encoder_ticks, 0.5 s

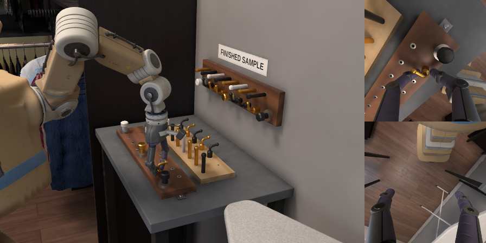R joints 161 5 -117 89 -77 68 75, 324 -123 1105, 0 0 -100, 0 100 0, 126, tips 0 -74 146, 0 74 147. L joints 143 -17 122 127 48 29 -95, 305 407 906, 0 3 -100, 21 -98 -3, 19, tips 0 18 144, 0 -18 146. Torso joints 381. Base. Camera 919 -323 1423, -55 75 -36, 81 59 1
3884,2102,714,3059,1176,2817,2901,126,0,-74,146,0,74,147,3676,1849,3436,3492,2597,2376,964,19,0,18,144,0,-18,146,381,0,0,2048

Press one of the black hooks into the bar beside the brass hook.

3884,2102,714,3059,1176,2817,2901,126,0,-74,146,0,74,147,3762,1905,3414,3390,2589,2530,1328,29,0,23,145,0,-23,146,381,0,0,2048
